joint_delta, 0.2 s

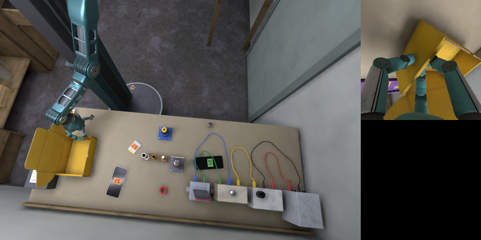R joints 108 25 63 -5 -99 -26, -50 -464 67, 6 -47 -88, 12 -87 48, 8, tips 0 -21 152, 7 4 152, -7 4 152. Torso joints 825. Base. Camera 527 -572 1072, -4 30 -95, 98 18 1

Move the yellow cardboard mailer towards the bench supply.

R500499502501500499493t500508497i491495494m509495495
